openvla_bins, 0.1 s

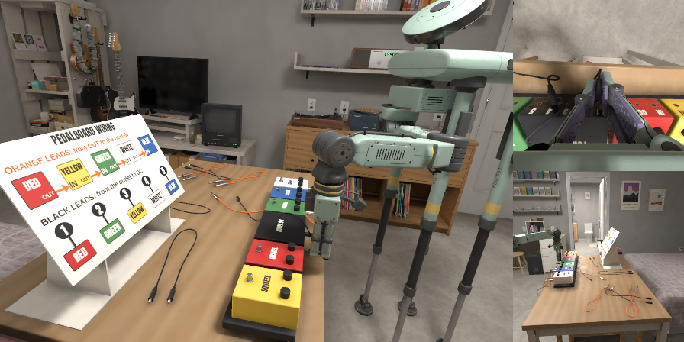R 152 184 682, -4 94 33, -18 32 -93, 9. Base. Camera 1216, 5 -94 -33

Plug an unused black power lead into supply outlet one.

125 128 129 128 128 128 0 128 128 128
